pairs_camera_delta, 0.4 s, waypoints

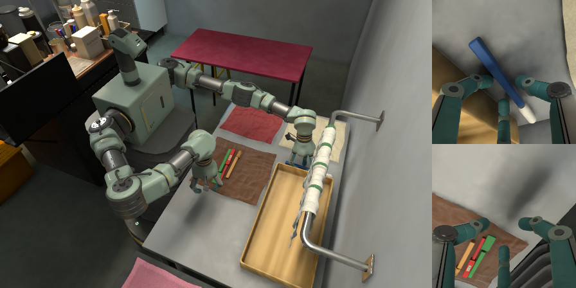R -36 158 1065, 4 68 73, -91 -27 31, 49, tips 0 -33 147, 28 16 147, -28 17 147. L 376 99 1211, 15 80 59, 45 -58 68, 38, tips 0 27 146, 23 -13 147, -23 -13 147. Base. Camera 1769, -4 -68 -73

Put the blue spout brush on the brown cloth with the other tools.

R: position x=+0 y=+0 z=+0 grip=+1 thumb thumb_x=+0 thumb_y=+0 thumb_z=+0 index index_x=+0 index_y=+0 index_z=+0 middle middle_x=+0 middle_y=+0 middle_z=+0 | L: position x=+0 y=+0 z=+1 rotation rx=+0.0 ry=+0.0 rz=+0.0 grip=-8 thumb thumb_x=+0 thumb_y=-4 thumb_z=+0 index index_x=-4 index_y=+2 index_z=+0 middle middle_x=+4 middle_y=+2 middle_z=+0 | base forward=+0 left=+0 turn_left=+0.0
